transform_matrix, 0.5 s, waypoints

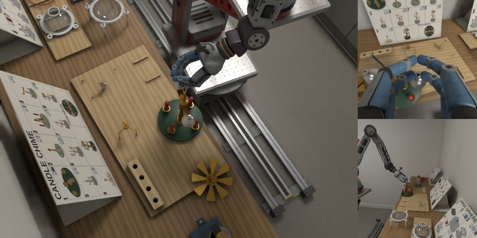R 462 -474 210, -6 -81 -58, -100 6 1, 0, tips 18 -6 146, 18 7 146, -18 14 146, -18 -12 146. Base. Camera 928 -747 1143, -34 22 -92, 39 92 7
matrix: -0.029 -0.998 -0.058 0.462 -0.581 0.064 -0.811 -0.474 0.813 0.010 -0.582 0.210; gripper: 0.000; thumb: 0.018 -0.006 0.146; index: 0.018 0.007 0.146; middle: -0.018 0.014 0.146; ring: -0.018 -0.012 0.146
base: 0.000 0.000 0.000

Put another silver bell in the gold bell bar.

matrix: -0.029 -0.998 -0.057 0.462 -0.581 0.064 -0.811 -0.474 0.813 0.010 -0.582 0.199; thumb: 0.018 -0.004 0.145; index: 0.018 0.004 0.144; middle: -0.018 0.009 0.144; ring: -0.018 -0.007 0.145
